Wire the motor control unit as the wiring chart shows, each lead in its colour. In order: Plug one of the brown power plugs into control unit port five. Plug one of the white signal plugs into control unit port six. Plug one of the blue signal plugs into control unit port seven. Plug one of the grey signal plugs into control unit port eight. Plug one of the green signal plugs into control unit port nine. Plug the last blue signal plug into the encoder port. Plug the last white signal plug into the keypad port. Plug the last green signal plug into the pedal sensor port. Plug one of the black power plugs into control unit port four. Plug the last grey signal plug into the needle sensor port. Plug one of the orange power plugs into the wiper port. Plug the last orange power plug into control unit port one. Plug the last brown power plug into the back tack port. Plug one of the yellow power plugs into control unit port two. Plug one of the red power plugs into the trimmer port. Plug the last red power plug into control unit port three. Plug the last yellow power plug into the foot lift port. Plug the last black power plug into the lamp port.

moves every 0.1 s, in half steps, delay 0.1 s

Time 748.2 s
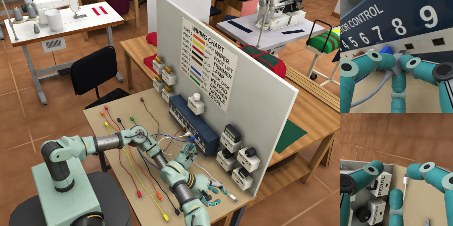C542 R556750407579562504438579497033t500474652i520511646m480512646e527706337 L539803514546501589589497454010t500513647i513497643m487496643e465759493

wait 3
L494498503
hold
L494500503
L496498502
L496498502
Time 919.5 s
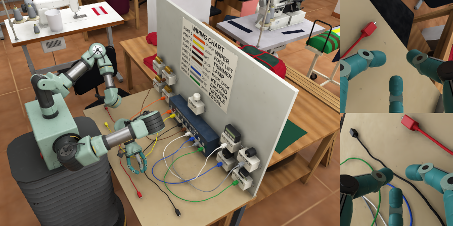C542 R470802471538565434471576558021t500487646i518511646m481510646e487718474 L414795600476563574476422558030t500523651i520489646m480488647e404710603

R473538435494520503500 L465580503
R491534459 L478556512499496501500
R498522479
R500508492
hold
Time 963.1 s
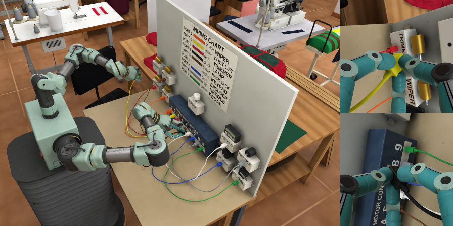C542 R521766511580560507440580497010t500487647i513502643m487502643e493726440 L458768633544564563535423554009t500512647i513497643m487497643e369726626

R509486626499454499500 L538484530504546496500
R513492624499454499500 L536486528504546496500
R519496612500458500500 L538488527504542496500
R525498597500466500500 L538490527504536496500
R531496570500476500500 L541490524503526497500
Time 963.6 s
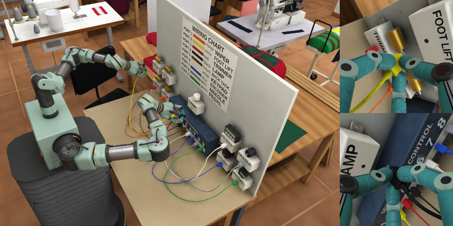C542 R523764538574560531445580477010t500487647i513502643m487502643e494733451 L467766641564561548547420538009t500512647i513497643m487497643e360731628

R534496545 L539492520
R526498522 L527494512
hold
hold
hold
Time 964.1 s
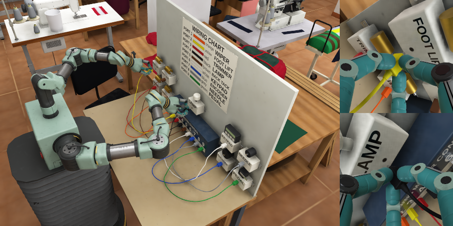C542 R529764549570560538447580471010t500487647i513502643m487502643e494736457 L474765645569559541550420532009t500512647i513497643m487497643e363732628

hold
hold
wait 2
R501498493 L501496493
hold
hold
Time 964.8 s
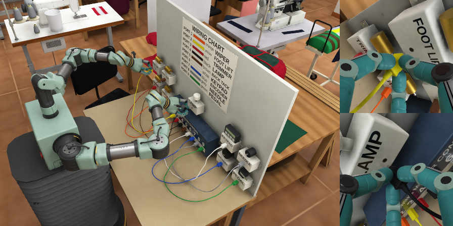C542 R529764549570560538448580471010t500487647i513502643m487502643e494736456 L474765645570559541550420532009t500512647i513497643m487497643e363732628

hold
hold
R503498500501500499500 L507494498503502500500
R507500504501498499500 L514492499506502500500
R509500505 L516492501
R509498505 L514494502
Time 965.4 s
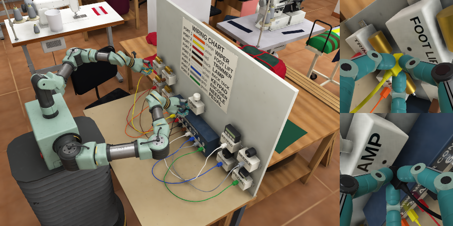C542 R530764549571559539448580471010t500487647i513502643m487502643e494736456 L475764645570559541550419531009t500512647i513497643m487497643e364732628

R510496504 L511496502
R510496504 L510496504
R510496504 L509498502
R509498502 L509496502
R507498501 L509498502
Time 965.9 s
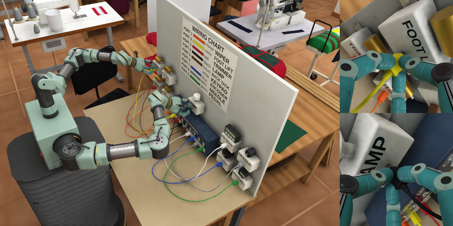C542 R532764550570559539448581471010t500487646i513503643m488503643e494737457 L478764646570558541550419530009t500512647i513497643m487496643e367732627

hold
hold
R504500501
hold
hold
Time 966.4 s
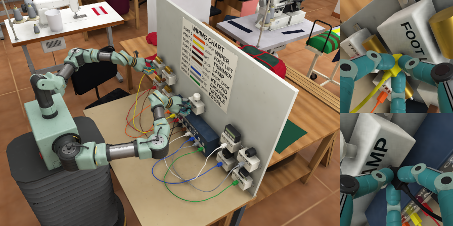C542 R533764551570559539448581471010t500488646i513503643m487503643e494737458 L478764646570558541550419530009t500511647i513497643m487496643e367732627

Lt500498499
Lt500497499
Lt500496498
Lt500495498
Lt500495498
Lt500495498
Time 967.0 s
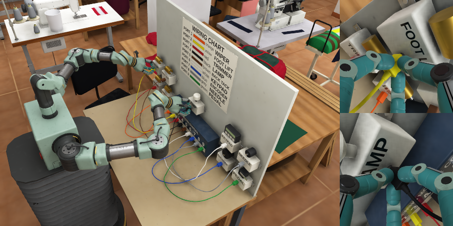C542 R533764551570559539448581471010t500488646i513503643m487503643e494737458 L478764646570558541550419530008t500509647i513496643m487495643e367732627

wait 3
Rt500504500
Rt500507501
Rt500509500
Rt500509499
Rt500508497m524494485
Rt500507495i476493485
hold
